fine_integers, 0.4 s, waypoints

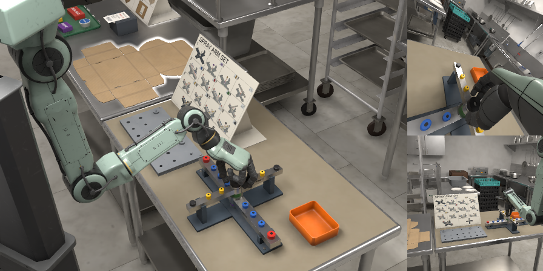R 447 -295 116, 1 -1 -100, 23 -97 1, 42, tips 19 26 148, 31 86 150, 8 87 149, -13 49 77. Base. Camera -636 -864 1265, 66 42 -62, 50 -86 -4
44687,-29516,11629,31089,3559,109,4170,1861,2564,14846,3101,8611,14986,808,8677,14930,-1329,4892,7725,0,0,0

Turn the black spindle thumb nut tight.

44691,-29517,12066,31092,3564,106,4087,1895,2582,14835,3080,8639,14997,812,8681,14917,-1333,4838,7872,-6,4,4
